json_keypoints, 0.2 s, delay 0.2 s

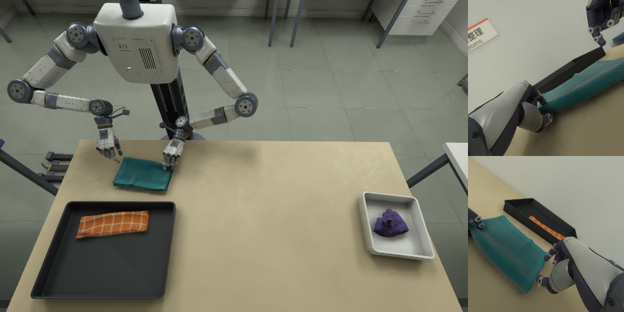R 426 -123 78, 23 13 -96, 96 9 25, 20, tips 15 22 124, 15 72 125, 6 43 75, -10 40 66, -22 39 60. L 444 83 18, 60 -23 -76, -75 14 -64, 0, tips 16 -38 123, 16 -61 125, 6 -45 63, -10 -43 56, -22 -42 51. Base. Camera 1000 383 992, -54 1 -84, 0 100 2
{"right": {"points": [398.0, -138.9, 193.8, 406.5, -124.8, 73.2, 445.6, -121.2, 83.2], "thumb": [14.6, 22.1, 124.3], "index": [15.1, 71.8, 125.1], "middle": [6.3, 43.4, 74.7], "ring": [-9.9, 40.1, 66.0], "little": [-21.5, 39.4, 59.6]}, "left": {"points": [371.4, 110.8, 109.7, 436.4, 84.3, 11.8, 451.5, 81.5, 24.7], "thumb": [16.3, -38.0, 122.6], "index": [15.7, -61.1, 125.2], "middle": [6.4, -44.9, 62.6], "ring": [-10.0, -42.9, 55.9], "little": [-21.7, -41.9, 50.8]}, "base": [0.0, 0.0, 0.000]}

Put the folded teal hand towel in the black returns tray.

{"right": {"points": [381.4, -114.1, 173.8, 384.4, -100.3, 52.8, 424.9, -106.9, 60.2], "thumb": [14.7, 22.2, 124.3], "index": [15.0, 72.4, 125.1], "middle": [6.3, 42.7, 74.1], "ring": [-10.0, 40.1, 65.4], "little": [-21.2, 39.3, 59.0]}, "left": {"points": [371.6, 111.0, 109.3, 436.6, 84.4, 11.4, 451.8, 81.6, 24.4], "thumb": [16.3, -48.9, 118.6], "index": [18.4, -44.2, 119.2], "middle": [6.3, -44.2, 63.3], "ring": [-10.1, -42.5, 55.9], "little": [-21.1, -41.0, 51.4]}}
